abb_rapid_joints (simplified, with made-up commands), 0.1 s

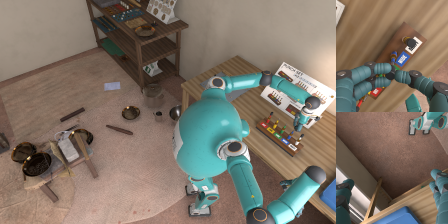R joints 121 120 -97 131 -71 93 124, 277 -403 238, 0 0 -100, 0 100 0, 126, tips 0 -75 146, 12 74 147, -12 74 147. L joints 98 33 -67 77 -95 97 -52, 532 39 177, 6 5 -100, -42 -90 -7, 4, tips 0 12 129, 12 -9 130, -12 -9 130. Torso joints 471. Base. Camera -325 -768 1306, 5 66 -75, 100 -8 0
T_ROB_R: MoveAbsJ [120.7,120.2,-97.3,131.5,-70.8,92.7,124.5], v10, fine, tool0;
T_ROB_R: g_MoveTo 126.1;
T_ROB_R: Set_thumb [0.0,-74.9,145.6];
T_ROB_R: Set_index [11.5,73.6,146.7];
T_ROB_R: Set_middle [-11.5,73.6,146.7];
T_ROB_L: MoveAbsJ [98.3,33.3,-66.7,76.8,-94.5,97.4,-51.6], v10, fine, tool0;
T_ROB_L: g_MoveTo 3.7;
T_ROB_L: Set_thumb [0.0,11.7,128.6];
T_ROB_L: Set_index [11.5,-9.3,130.4];
T_ROB_L: Set_middle [-11.5,-8.9,130.3];
Set_torso [471.5];
Set_base [0.0,0.0,0.0];

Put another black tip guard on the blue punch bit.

T_ROB_L: MoveAbsJ [97.9,33.2,-66.9,76.9,-94.8,97.0,-51.6], v20, fine, tool0;
T_ROB_L: g_MoveTo 0.0;
T_ROB_L: Set_thumb [0.0,6.4,126.2];
T_ROB_L: Set_index [11.5,-4.2,127.8];
T_ROB_L: Set_middle [-11.5,-4.2,128.0];
